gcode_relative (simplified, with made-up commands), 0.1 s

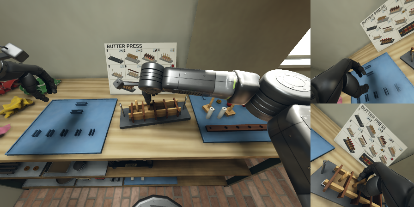R 533 87 121, 2 1 -100, 98 18 2, 4, tips 16 37 125, 24 56 126, 6 56 126, -10 41 61, -22 40 55. L 417 415 238, 0 0 -100, -97 -26 0, 26, tips 15 -26 124, 24 -67 126, 7 -68 125, -10 -40 66, -21 -39 60. Base. Head 6 37. Camera 154 11 497, 69 8 -72, 10 -100 -1

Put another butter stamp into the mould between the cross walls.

T1 G91 G1 X-0.3 Y-0.2 Z-3.1 A0.0 B0.0 C0.0 S0.0
T2 G91 G1 X0.0 Y0.0 Z0.0 A0.0 B0.0 C0.0 S26.2
